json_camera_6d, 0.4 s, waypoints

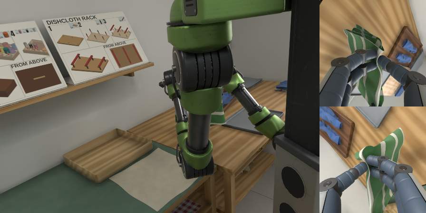R 272 -64 1208, 10 57 82, 6 81 -58, 0, tips 0 -17 144, 12 -1 145, -12 0 145. L 101 -45 1217, 18 57 81, 4 -82 57, 0, tips 0 16 144, 12 -1 145, -12 1 145. Base. Camera 635, -12 -93 -35
{"right": {"position": [0.272, -0.064, 1.208], "rotation": [0.993, -0.105, -0.051, 0.056, 0.815, -0.577], "gripper": 0.000, "thumb": [0.000, -0.017, 0.144], "index": [0.012, -0.001, 0.145], "middle": [-0.012, 0.000, 0.145]}, "left": {"position": [0.101, -0.045, 1.217], "rotation": [-0.984, 0.065, 0.168, 0.043, -0.822, 0.568], "gripper": 0.000, "thumb": [0.000, 0.016, 0.144], "index": [0.012, -0.001, 0.145], "middle": [-0.012, 0.001, 0.145]}, "base": [0.000, 0.000, 0.000]}

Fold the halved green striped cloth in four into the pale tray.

{"right": {"position": [0.272, -0.064, 1.207], "rotation": [0.993, -0.106, -0.052, 0.057, 0.815, -0.576], "gripper": 0.000, "thumb": [0.000, 0.002, 0.135], "index": [0.012, -0.013, 0.138], "middle": [-0.012, -0.013, 0.138]}, "left": {"position": [0.101, -0.045, 1.216], "rotation": [-0.983, 0.067, 0.169, 0.042, -0.822, 0.567], "gripper": 0.000, "thumb": [0.000, -0.002, 0.136], "index": [0.012, 0.011, 0.138], "middle": [-0.012, 0.014, 0.138]}, "base": [0.003, -0.004, 0.213]}
